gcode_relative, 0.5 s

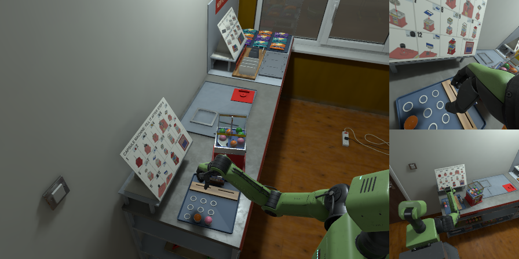R 583 -319 164, 4 15 -99, 65 -76 -9, 46, tips 15 16 124, 24 78 126, 6 77 125, -10 40 66. Base. Camera 335 426 1210, 26 -69 -67, -94 -34 -2

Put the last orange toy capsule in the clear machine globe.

G91 G1 X-6.7 Y73.9 Z-66.5 A5.7 B-3.7 C6.1 S46.1
